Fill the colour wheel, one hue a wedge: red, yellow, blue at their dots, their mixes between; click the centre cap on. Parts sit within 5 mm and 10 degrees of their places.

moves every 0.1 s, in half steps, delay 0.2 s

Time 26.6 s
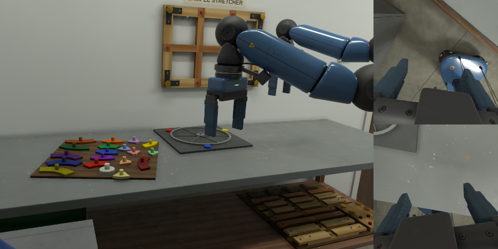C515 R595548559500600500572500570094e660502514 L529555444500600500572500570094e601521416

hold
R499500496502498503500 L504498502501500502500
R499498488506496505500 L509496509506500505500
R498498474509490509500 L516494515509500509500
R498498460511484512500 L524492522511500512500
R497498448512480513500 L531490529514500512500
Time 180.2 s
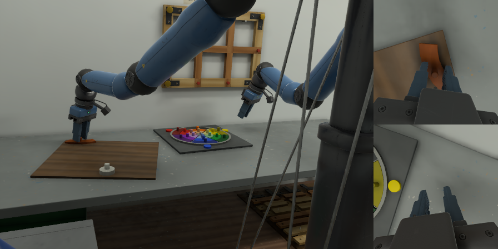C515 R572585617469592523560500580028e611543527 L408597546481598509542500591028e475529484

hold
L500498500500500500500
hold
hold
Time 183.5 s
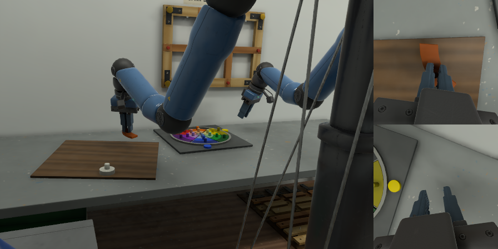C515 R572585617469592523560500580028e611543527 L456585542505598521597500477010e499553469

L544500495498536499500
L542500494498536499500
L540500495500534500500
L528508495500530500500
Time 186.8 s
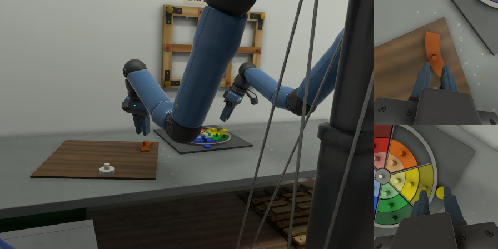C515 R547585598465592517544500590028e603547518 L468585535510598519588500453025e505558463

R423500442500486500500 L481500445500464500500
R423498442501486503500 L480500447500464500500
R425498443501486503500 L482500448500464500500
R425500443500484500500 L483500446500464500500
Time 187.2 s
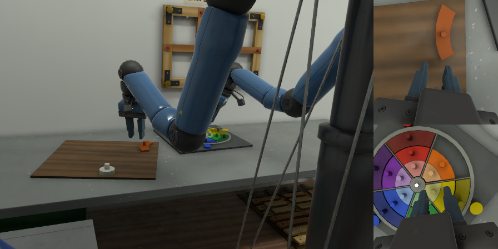C515 R527585584464592512532500595028e594547513 L463585522504598521599500483028e508561453

R422500443500484500500 L481500445500462500500
R422498443500486500500 L480500447498464499500
R425498443499486502500 L480500447498464499500
R425498443499484502500 L481500445499464502500
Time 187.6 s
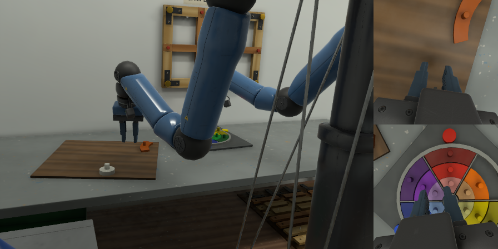C515 R510585571462592508521500598028e587545510 L459585510498598522599500511028e512563446

R425500443500484500500 L481500445499464502500
R425500443500486500500 L481500445500464500500
R425500443500486500500 L481500445500464500500
R422498443500486500500 L481500445500464500500
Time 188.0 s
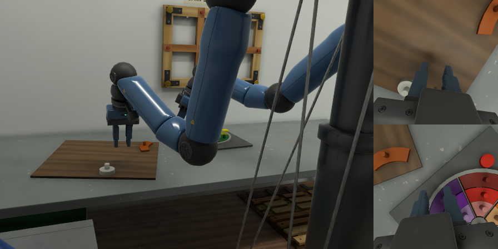C515 R494585558461592504510500600028e578541507 L455585498492598520593500538028e515565441

R424498444499486502500 L483500446498462499500
R432498447499484502500 L483500449498462499500
R439498453500484500500 L485498454499466502500
R456498465502488501500 L489498466499470502500
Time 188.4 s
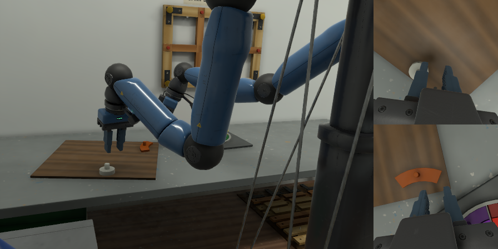C515 R479585548461592500500500600028e569535505 L451585487488598517580499560028e517565438

R472498477501492503500 L493500480500476500500
R487500490 L496500491500488500500
R497498498500498500500
hold
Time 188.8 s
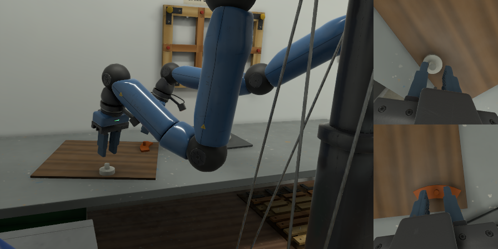C515 R468585539461592497491500600028e562528504 L448585480484598514565500576028e519565436

hold
R501514503 L500512500
R501528503 L498526499498500499500
R502538501498502499500 L498536499
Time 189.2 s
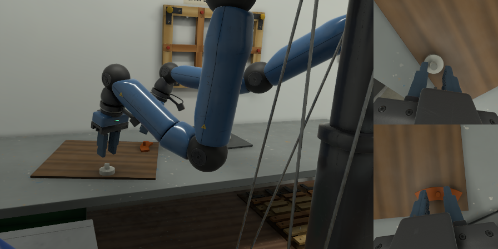C515 R468585539461592496490500599028e562527504 L448586480484598514564500577028e520565436

R500540500 L500540500
R499534502 L501534498
R500524500 L501522498
R502512501 L500510500
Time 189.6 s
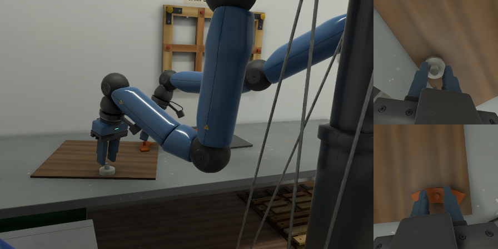C515 R468593539461592496491501600028e560524505 L448594479484598513564500577028e522566435

hold
hold
R501500498500500500472 L500500500500500500472
hold
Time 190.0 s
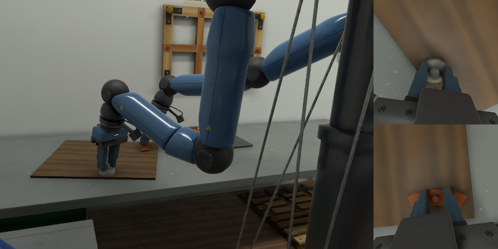C515 R468596540461592496491501600028e560524505 L448596479484598513564500577028e523566434

hold
hold
hold
hold
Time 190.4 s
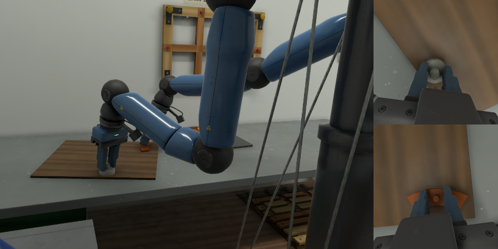C515 R468596539461592496491501600024e560524505 L448596479484598513564500577024e523566434

hold
hold
R500496500 L501496498
R500484500 L501484498
R500470500 L500472500
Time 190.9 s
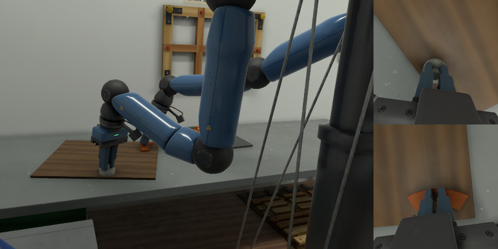C515 R468596539461592496491501600010e560524505 L448596479484598513564500577014e523566434

R500462500 L502464501
R502458501500502500500 L502460504
R507464508500508500500 L506466513500506500500
R514474520500518500500 L513476526500510500500
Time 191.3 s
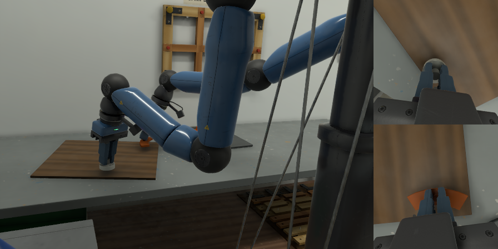C515 R468590540461592496491501600010e561526505 L448591479484598513564500577014e521565435

R526486536500526500500 L522486545500516500500
R537496549500532500500 L534494566500520500500
R542500559500536500500 L542500580500520500500
R548502565500536500500 L545500586500520500500
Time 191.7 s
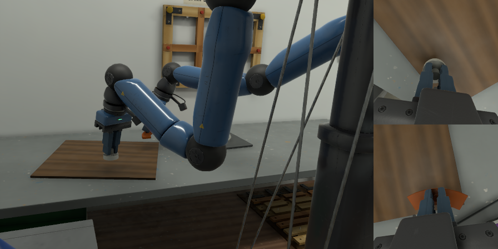C515 R471585544461592501503500600010e564530505 L451585485485598514569500572014e518565437

R550500566500534500500 L546500589501520498500
R550500566500536500500 L546500589503520499500
R550500566500536500500 L546498589502520501500
R551500564501536498500 L548498588500520500500
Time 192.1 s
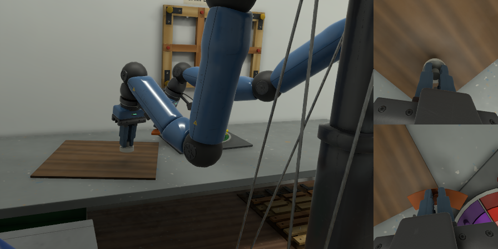C515 R483585560463592512533501594010e571535508 L462585506488598516580501559014e516564444

R550498566501536498500 L547498590501520498500
R550500566500534500500 L546500589501520498500
R550500566502534501500 L546500589501520498500
R551498564500536500500 L546498589502520501500
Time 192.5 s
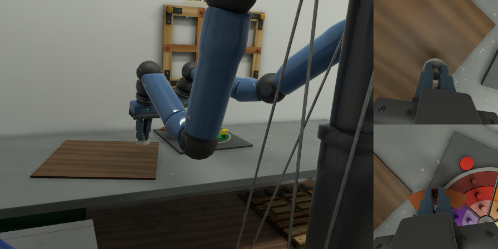C515 R494585574468592522557500582010e575536512 L472585526490598518589501546014e514562454

R551498564500536500500 L546498589502520501500
R551498564500536500500 L547498587501520498500
R551498564501534498500 L547498587501520498500
R552500562501534498500 L547498587502520501500
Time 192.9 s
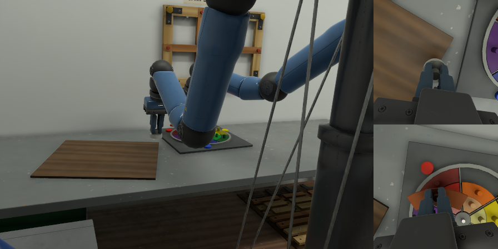C515 R503585586474592529575501566010e577535515 L481585543492598519594501534014e513559464

R549500559500536500500 L543500582502520501500
R543500553500534500500 L538498570501520498500
R532506537500528500500 L527498550501518498500
R519512523502522501500 L516498532502514501500
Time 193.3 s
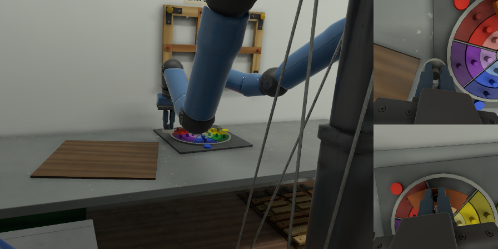C515 R516585602484592535591501541010e579530523 L492585564496598520598501518014e514551480

R508520509503514499500 L507498516
R502522501
R499520497500500500500
R501516498 L499500497
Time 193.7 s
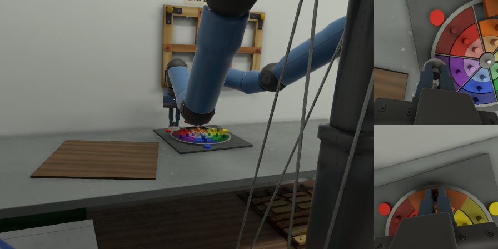C515 R519588606489592538596500528010e579528524 L495585570497598520600501510014e514549483

R500508500
hold
hold
hold
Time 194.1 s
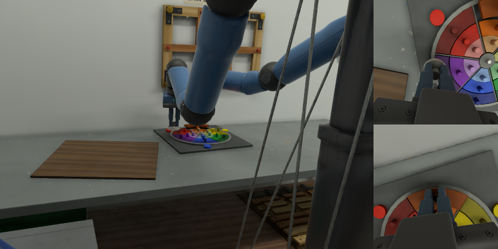C515 R519591606489592538596500527010e578528525 L495585570498598521600500510014e514549483

R499502497
R499504497
R499508497
R500510500
R500512500
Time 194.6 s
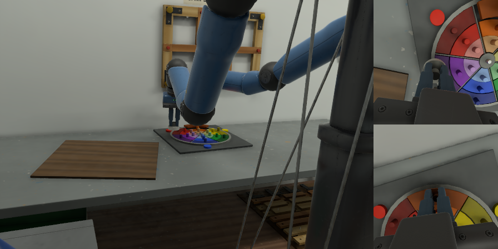C515 R519592606489592538596500528010e578528525 L495585570497598521600500510014e514549483

R500512500
R500514500
R499508502500500500511
hold
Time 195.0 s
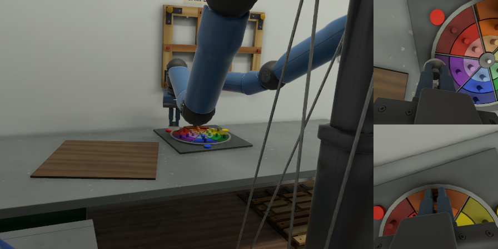C515 R519594606489592538596500528010e578527525 L495585570497598521600501510014e514549483

R500500500
hold
R500498500
R500486500
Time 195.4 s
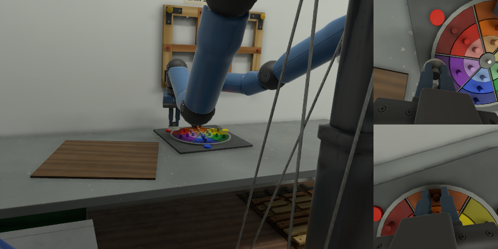C515 R519595606489592538596500528021e578527525 L495585570497598521600501510014e514549483

R500472500
R501464498
R504460498 L503498499
R514466499 L511498504
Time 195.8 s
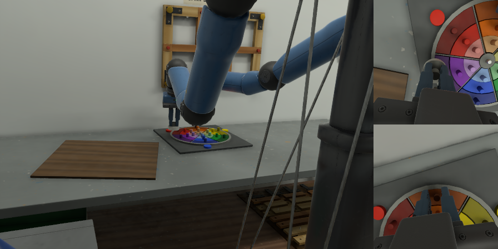C515 R519592606489592538596500528021e578528525 L495585570498598521600500510014e514549483

R528476500500500500507 L523500509
R551488499 L540500514
R573496501 L558498520
R588500500 L571498525
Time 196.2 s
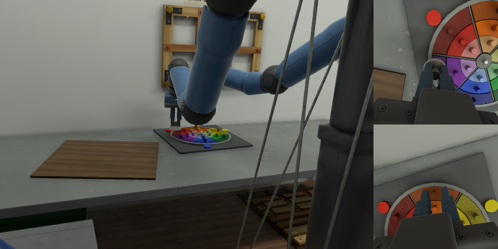C515 R522585606489592538596500528021e581532523 L498585571498598521600500510014e515549483

R595500499 L576498528
R592500497 L575498527501500498500
R580500498 L565500524
R557500498 L546504517
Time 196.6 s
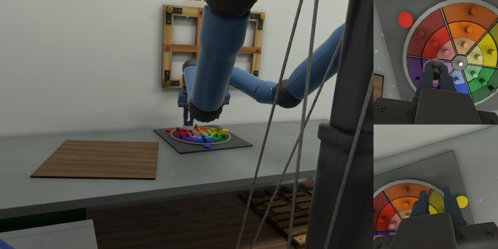C515 R543585606489592538596501528028e595545518 L514585577497598520600501510014e522547488

R535500499 L529508510
R516500500 L513512505
R504500500 L503512502
L500510500
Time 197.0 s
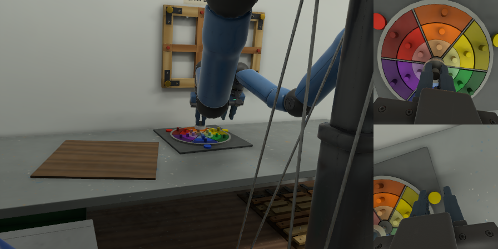C515 R553585605489592538596500528028e600548516 L523586580498598521600500510014e525545490

L499508497
hold
hold
L500500500
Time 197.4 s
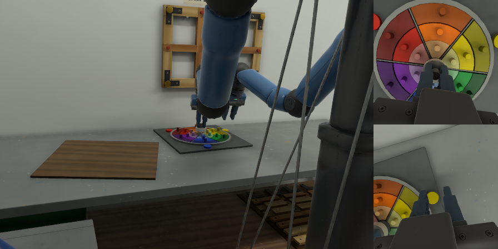C515 R554585606489592538596500528028e600548516 L523589580498598521600500510014e525546489

hold
hold
L500502500
L500506500
L500508500
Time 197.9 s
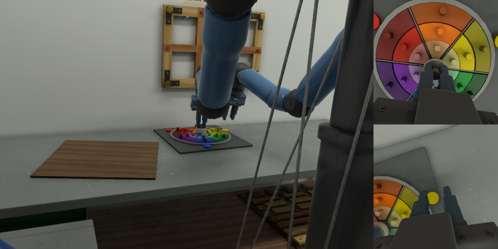C515 R554585606489592538596500528028e600548516 L523589580498598521600500510014e525546489

L501510498
L501510498
L500508500500502500500
L500508500
